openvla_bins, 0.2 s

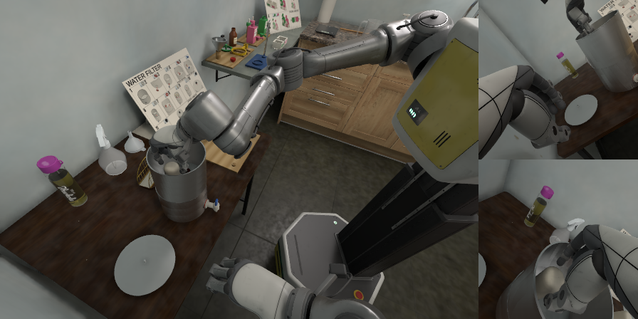R -186 16 593, -10 66 75, -90 -38 21, 33, tips 13 16 134, 16 85 136, 7 47 80, -11 43 71. L -14 246 437, -42 48 77, 80 60 6, 28, tips 15 -28 134, 25 -73 135, 7 -73 135, -11 -73 131. Base. Camera 710, 9 -67 -73

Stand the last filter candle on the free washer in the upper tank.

131 106 110 128 128 128 83 128 128 128 128 128 128 128 128 128 128 128 128 128 128 128 128 128 128 71 128 128 128 128 128 128 128 128 128 128 128 128 128 128 128
